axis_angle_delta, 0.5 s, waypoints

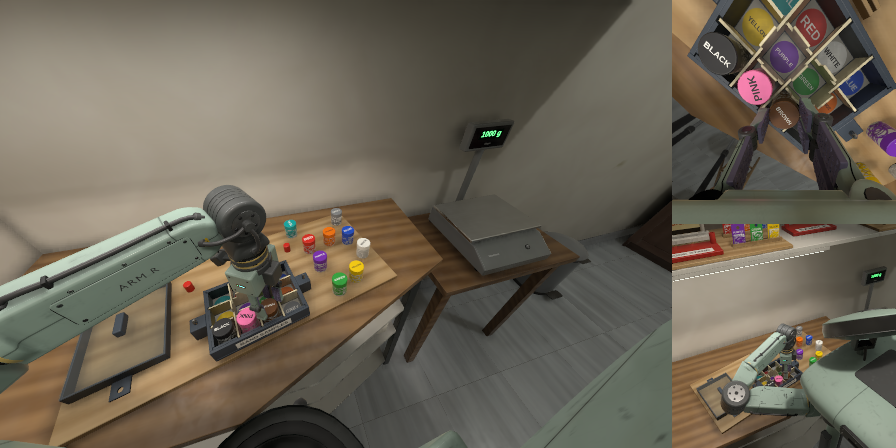R 539 -20 906, 0 0 -100, 74 -67 0, 37. Base. Camera 232 -38 1353, 69 -34 -64, -44 -90 0

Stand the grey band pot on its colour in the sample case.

gripper: 5.0
